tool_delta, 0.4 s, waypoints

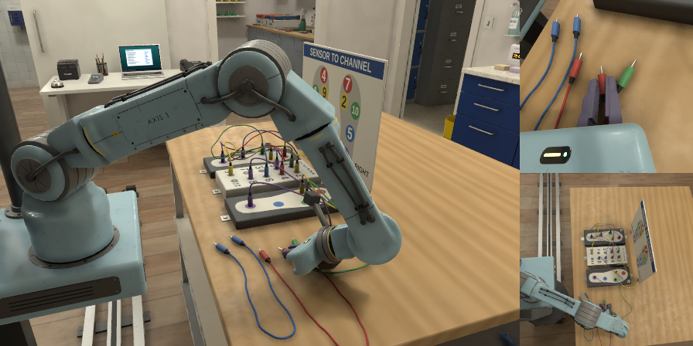R 66 467 658, -65 53 55, 65 0 76, 10. Base. Camera 480, 0 41 91, 100 0 0

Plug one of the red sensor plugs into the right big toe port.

R529504483516486488490 B500500500
